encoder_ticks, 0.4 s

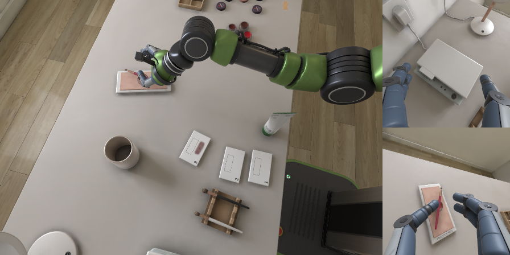R joints -7 37 66 19 -67 65, 836 -140 120, 74 -26 -61, 5 -89 45, 26, tips 0 -22 146, 12 21 146, -12 21 147. L joints 25 1 131 32 -92 99, 518 385 174, 45 37 -81, 58 -81 -5, 126, tips 0 75 145, 12 -74 147, -12 -74 147. Torso joints 537. Camera 573 202 692, 11 -34 -94, -94 -33 1
1964,2463,2804,2265,1290,2790,26,0,-22,146,12,21,146,-12,21,147,2336,2064,3543,2406,1002,3180,126,0,75,145,12,-74,147,-12,-74,147,537

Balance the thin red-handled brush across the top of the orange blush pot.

1950,2404,2965,2244,1197,2837,27,0,-22,146,12,21,146,-12,22,147,2335,2064,3542,2406,1002,3180,126,0,75,145,12,-74,147,-12,-74,147,537
